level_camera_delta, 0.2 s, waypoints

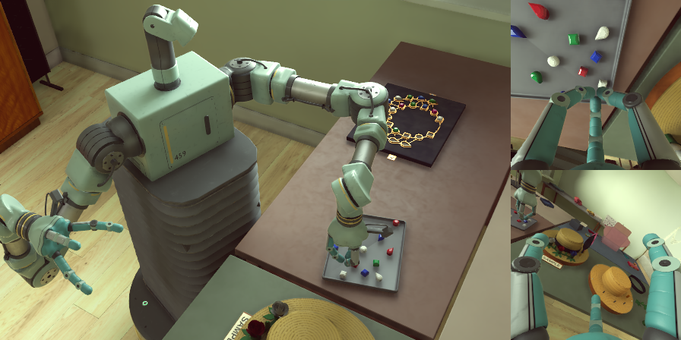R -389 929 764, 90 7 -44, -44 -5 -90, 142, tips 0 -82 147, 71 41 147, -71 41 147. L 160 1163 913, 0 100 1, 33 1 -94, 4, tips 0 10 147, 9 -5 146, -9 -6 147. Base. Camera 1222, -4 68 73, 100 6 0

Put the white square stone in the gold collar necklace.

R500500500500500500500 L495505487499499500501t500499499i500500500m500500500 B500500500
